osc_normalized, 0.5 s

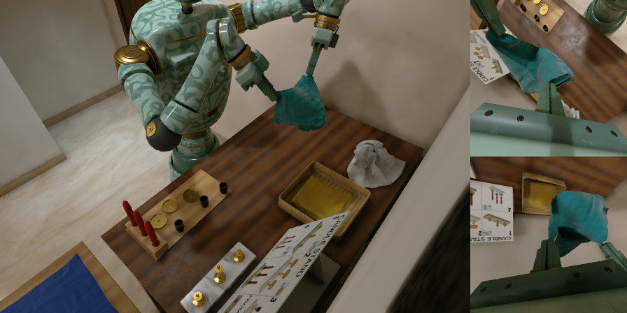R 503 -78 426, 57 32 -75, -47 88 3, 2. L 516 86 436, 0 -34 -94, -47 83 -30, 1. Base. Camera 897 -651 897, -48 50 -72, 74 67 -2

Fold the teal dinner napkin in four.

[-0.011, -0.065, 0.338, 0.021, 0.213, -0.470, 1.00, -0.022, 0.015, 0.006, 0.048, -0.169, -0.194, 1.00, 0.000, 0.000, 0.000]
